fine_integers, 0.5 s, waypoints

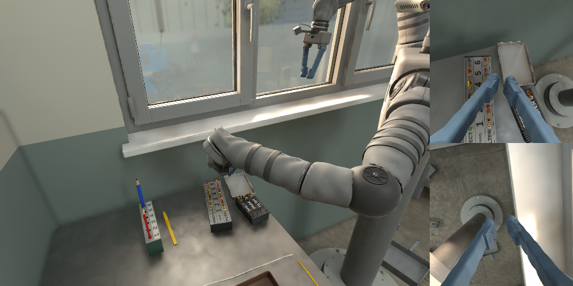R 390 26 1213, 9 13 -99, 85 -53 1, 18. L 521 458 943, 32 -56 -77, -86 -51 0, 8. Camera 137 1042 1428, 52 -71 -47, -82 -57 -5
38952,2564,121273,-26815,-14800,-2156,1778,52148,45774,94251,23168,-13206,8419,845

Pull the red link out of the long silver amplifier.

38943,2562,121271,-26813,-14799,-2150,1778,54672,49296,87877,24965,-10833,9135,9665
